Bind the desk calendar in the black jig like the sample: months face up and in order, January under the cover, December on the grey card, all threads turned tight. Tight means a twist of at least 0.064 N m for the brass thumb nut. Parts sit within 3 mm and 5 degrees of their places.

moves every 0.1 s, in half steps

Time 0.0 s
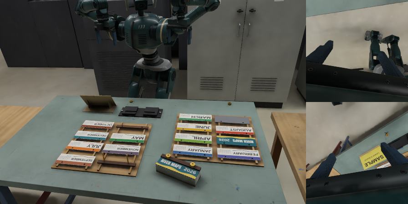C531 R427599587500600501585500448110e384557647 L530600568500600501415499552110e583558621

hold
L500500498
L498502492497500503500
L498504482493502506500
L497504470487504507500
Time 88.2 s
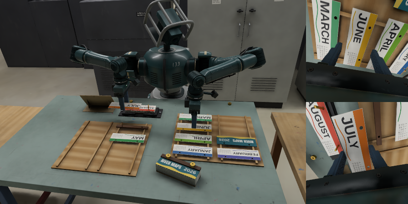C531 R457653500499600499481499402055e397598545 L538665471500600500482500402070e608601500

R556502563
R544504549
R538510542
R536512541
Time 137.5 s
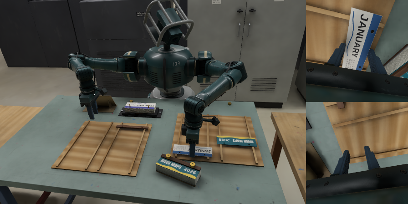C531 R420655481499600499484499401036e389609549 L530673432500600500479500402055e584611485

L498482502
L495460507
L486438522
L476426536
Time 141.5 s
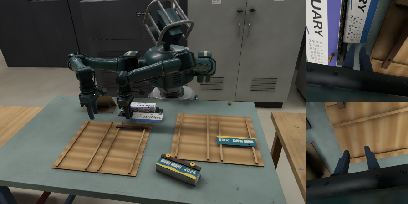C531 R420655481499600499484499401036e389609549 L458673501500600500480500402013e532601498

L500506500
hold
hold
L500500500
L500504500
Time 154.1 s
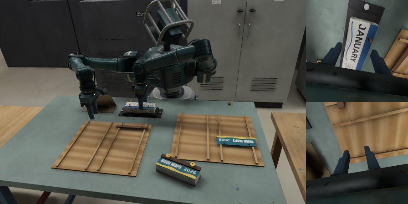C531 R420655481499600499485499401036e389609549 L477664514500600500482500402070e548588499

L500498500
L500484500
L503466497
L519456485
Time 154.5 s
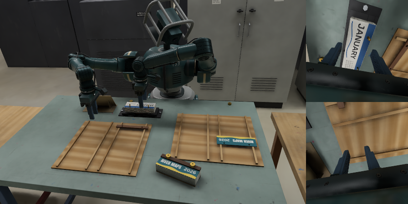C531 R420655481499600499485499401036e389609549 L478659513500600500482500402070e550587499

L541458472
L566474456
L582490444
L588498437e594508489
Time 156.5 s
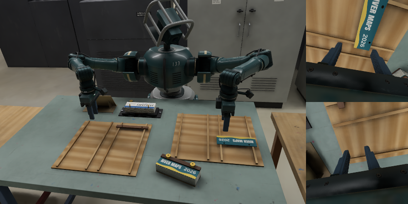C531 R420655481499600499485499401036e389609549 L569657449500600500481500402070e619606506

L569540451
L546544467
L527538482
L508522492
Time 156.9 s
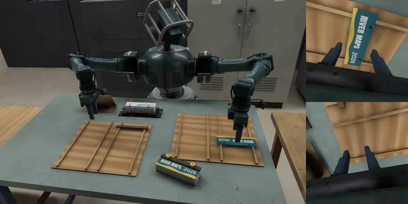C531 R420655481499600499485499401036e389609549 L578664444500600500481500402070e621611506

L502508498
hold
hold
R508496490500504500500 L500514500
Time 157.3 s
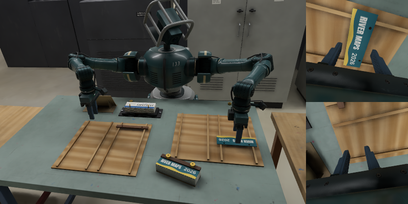C531 R420655481499600499484499401036e389609549 L578666443500600500481500402070e621611506

R517490478500508500500 L500530498
R529482458502514500500 L502536498
R539476446502520498500 L500530500500500500479
R544474441500524498500 L500518500
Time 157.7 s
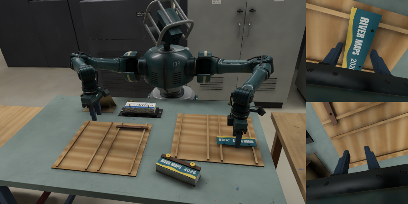C531 R427650471500600500472500404036e395606541 L578673443500600500481500402063e622614505

R541476445500522500500 L500506500
R531480456500514500500
R523486466
R512492483
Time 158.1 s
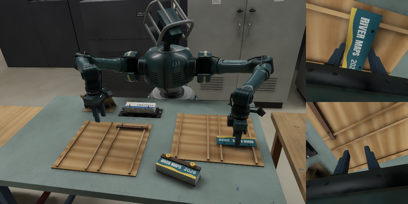C531 R433646463500600500464500407036e404603531 L578673443500600500481500402055e622614505

R505498495 L500498500500500500493
L498484500500500500504
L494464501
L481442508
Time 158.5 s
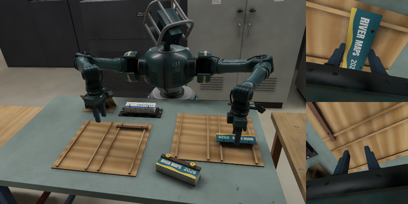C531 R434646462500600500464500407036e405603531 L577668443500600500481500402055e622613505

L464428514e483466498
L440434524500502500500e476462493
L421450530502504500500e471466490
L412474535502506500500e465474483
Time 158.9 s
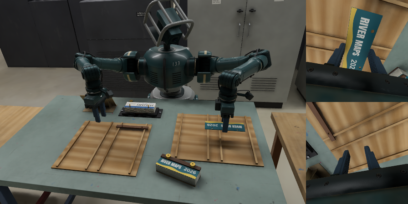C531 R433646462500600500464500407036e405603531 L563655449500600500479500402055e617606504

L406490536500506502500e463478480
L402498537500508502500
L402500539500508500500
L402500539500506500500
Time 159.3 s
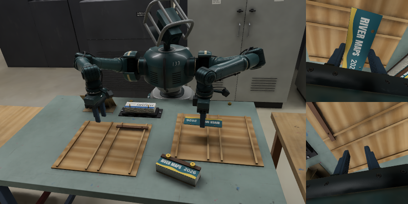C531 R433646462500600500464500407036e405603531 L542655457501600500474500403055e607601499

L406498536500506502500
L404498536500508502500e436480480
L402500539500508500500e430478481
L404500536500506500500e429482484
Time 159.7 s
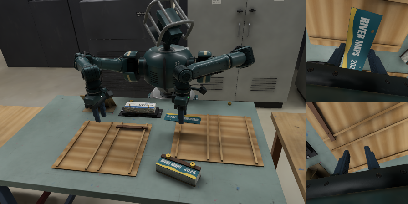C531 R433646462500600500464500407036e405603531 L521655465501600500469500405055e593597494

L406500536500506502500
L404500536500508502500
L404500538500508502500
L406502538500506500500
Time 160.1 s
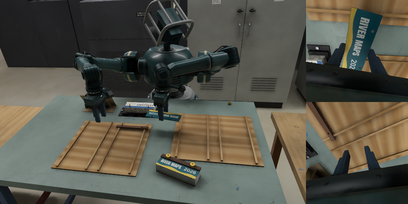C531 R433646462500600500464500407036e405603531 L500655474500600500464500407055e576595491

L415504534
L432506526e437496504
L451506519e456498504
L476504510e478498503
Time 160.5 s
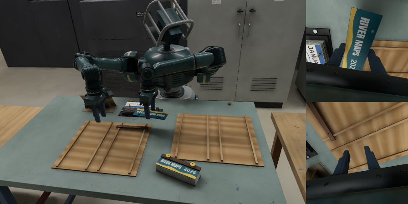C531 R433646462500600500464500407036e405603531 L487656479500600500463500407055e562595491

L492502502
hold
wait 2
B496497503
B489490507
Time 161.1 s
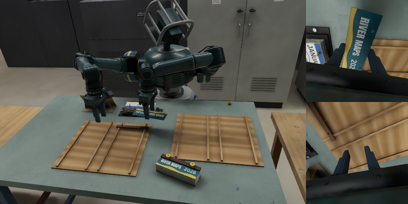C531 R434646462500600500464500407036e405603531 L487656479500600500464500407055e561594492

B482483512
B476477516
B470472520
B465468524
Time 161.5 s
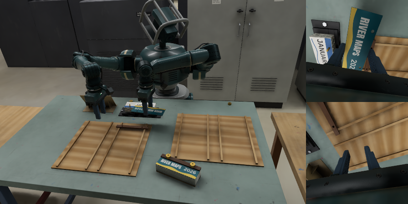C531 R432647470500600500469500405036e400603537 L484656489500600500468500405055e558594506

B463466525
B463465525
B463465526
B466468524
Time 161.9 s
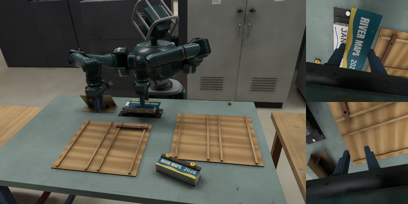C531 R428646483500600500476500403036e391603547 L479656506500600500475500403055e552594528

B469471521
B474476518
B480481514
B487488509
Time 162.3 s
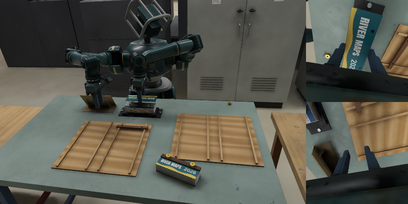C531 R426646492500600500482500402036e385603554 L475656518500600500481500402055e546594544

B494494504
hold
hold
hold
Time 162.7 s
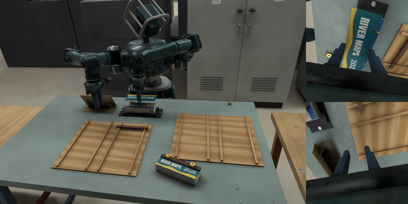C531 R425646493500600500482500402036e384603555 L474656519500600500482500402055e545594546

hold
hold
L499502496
L497504495
L496506493
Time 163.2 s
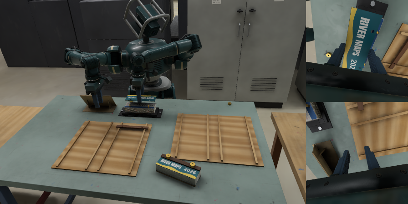C531 R425646493500600500482500402036e384603555 L474656519500600500482500402055e545595545

L496506491
L496506491
L496504493
L496504493500502500500
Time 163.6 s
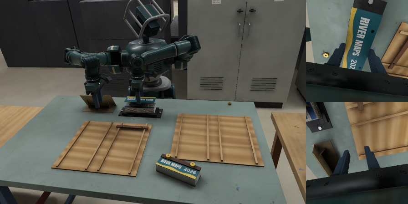C531 R425646493500600500482500402036e384603555 L473658517500600500482500402055e543596545

L498506490
L498506490
L496506493
L497508497
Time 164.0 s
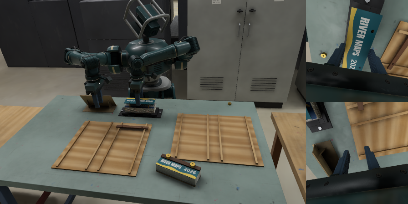C531 R425646493500600500482500402036e384603555 L473659515500600500481500402055e542597544

L498510498
L500510500
L500512500
L500512500
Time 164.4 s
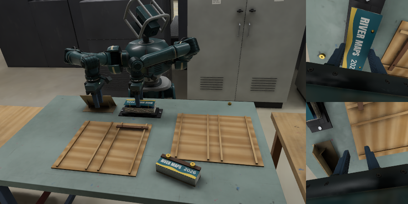C531 R425646493500600500482500402036e384603555 L472661515500600500481500402055e542598543

L500510500
L500510500
L500512500
L500512500
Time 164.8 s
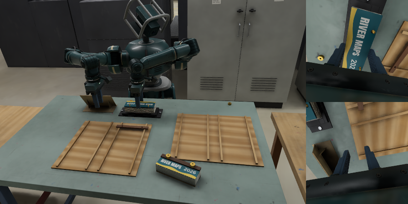C531 R425646493500600500482500402036e384603555 L472664515500600500481500402055e542599543

L500510500
L500516500
L500500500
hold
hold
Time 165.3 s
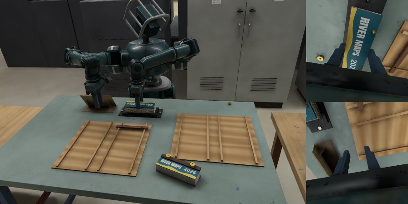C531 R425647493500600500482500402036e384603555 L472664515500600500481500402055e542599543

hold
hold
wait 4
L502500500500500500515
hold
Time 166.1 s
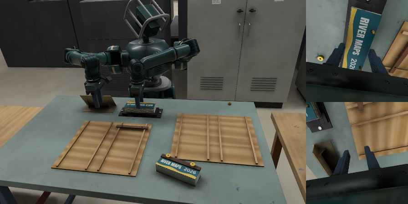C531 R425646493500600500482500402036e384603555 L473664515500600500481500402063e542599543

hold
hold
R507500496
R519500492
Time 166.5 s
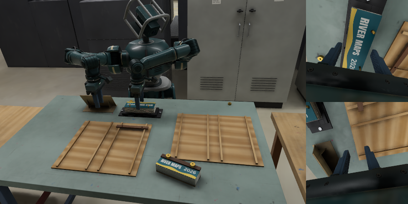C531 R426646493500600500482500402036e384603554 L473664515500600500481500402070e542599543

R538500485 L500492500
R559500478 L500476500
R575504470 L515462501500500500472
R587510466 L540458503
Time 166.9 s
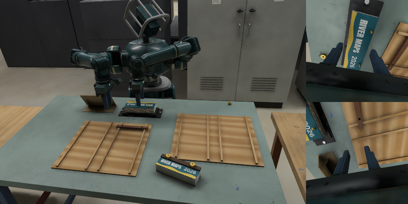C531 R440647487500600500482500402036e395603549 L475658515500600500481500402061e543597544

R587522466 L565468506500494500500
R585538466 L586484507500482500500
R575550468 L600496506500476500500
R567558472 L606502506500478500500e593494532
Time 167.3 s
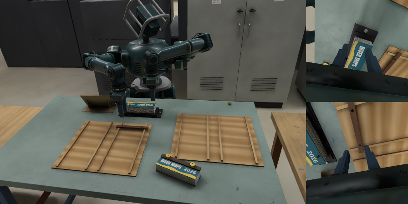C531 R457656480500600500482500402036e412607541 L494655516500600500493500400042e560595548

R551556480 L606502506500480500500e589498537
R530544487 L605500509502480500500e585504540
R513528493 L605500509502480500500e582510545
L609500508500480500500e581514549
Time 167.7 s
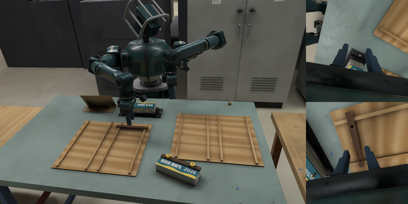C531 R463664478500600500482500402036e419612539 L517655518499600500508500400042e579596557

R500502500 L609502508500480500500e575518550
L606500506502482498500
L604500507502482498500
L606500506500480500500
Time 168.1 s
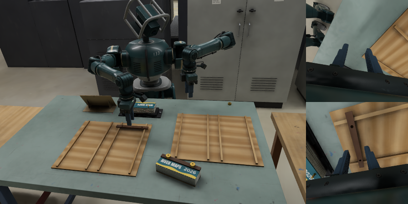C531 R463664478500600500482500402036e419612539 L540655519500600500523500403042e595601569

L607502508500480500500
L607502508500480498500e548528557
L604502507502480498500e539526553
L604500507502480500500e534530550
